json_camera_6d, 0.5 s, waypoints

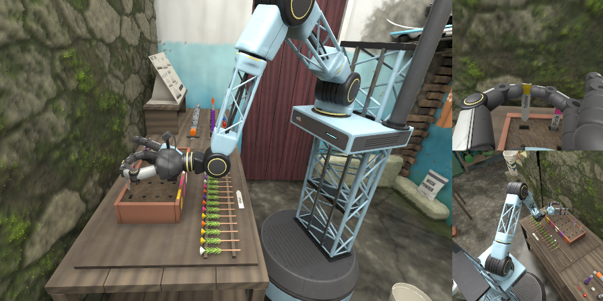R -305 41 681, -100 3 -5, -5 -45 89, 10, tips 0 -20 158, 30 115 165, 0 14 160, -30 116 164. Camera 553, 4 -89 -44
{"arm": {"position": [-0.305, 0.041, 0.681], "rotation": [-0.007, -0.893, -0.450, -0.055, -0.449, 0.892], "gripper": 0.010, "thumb": [0.000, -0.020, 0.158], "index": [0.030, 0.115, 0.165], "middle": [0.000, 0.014, 0.160], "ring": [-0.030, 0.116, 0.164]}}

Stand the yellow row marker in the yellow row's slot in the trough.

{"arm": {"position": [-0.305, 0.076, 0.698], "rotation": [0.001, -0.898, -0.441, -0.055, -0.440, 0.896], "gripper": 0.000, "thumb": [0.000, -0.017, 0.157], "index": [0.030, 0.115, 0.165], "middle": [0.000, 0.011, 0.159], "ring": [-0.030, 0.115, 0.165]}}
